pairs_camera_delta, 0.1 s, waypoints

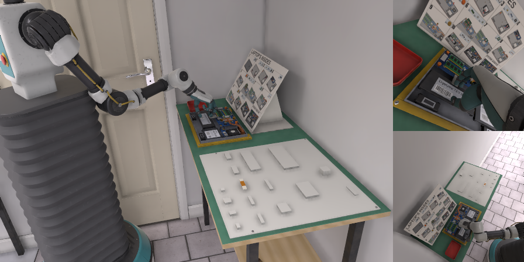R 40 -78 1460, 7 88 47, 98 -14 12, 31, tips 15 24 124, 24 68 125, 6 72 125, -10 40 66, -21 39 60. Base. Camera 642, -7 -89 -46

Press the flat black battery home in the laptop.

position x=+0 y=+0 z=+1 rotation rx=+0.3 ry=-0.1 rz=+0.0 grip=-1 thumb thumb_x=+0 thumb_y=+0 thumb_z=+1 index index_x=+0 index_y=+2 index_z=+0 middle middle_x=+0 middle_y=-2 middle_z=+0 ring ring_x=+0 ring_y=+1 ring_z=+0 little little_x=+1 little_y=+0 little_z=+0 | base forward=+0 left=+0 turn_left=+0.0
